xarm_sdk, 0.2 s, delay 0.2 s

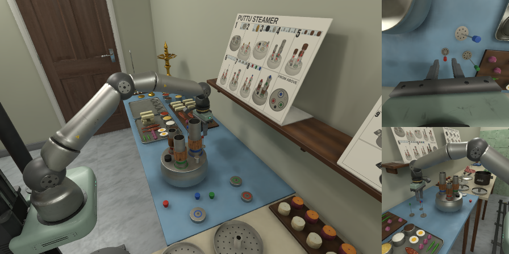R 682 162 937, 0 0 -100, -17 98 0, 31. Base. Camera 320 -647 1510, 30 80 -52, 93 -37 -4
arm.set_servo_cartesian([682.3, 162.1, 937.0, 180.0, -0.1, -170.0])
arm.set_gripper_position(242)
base.move(0.0, 0.0, 0.0)

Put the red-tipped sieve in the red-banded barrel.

arm.set_servo_cartesian([682.4, 160.8, 932.9, 180.0, 0.0, -170.1])
base.move(0.0, -0.2, 0.0)
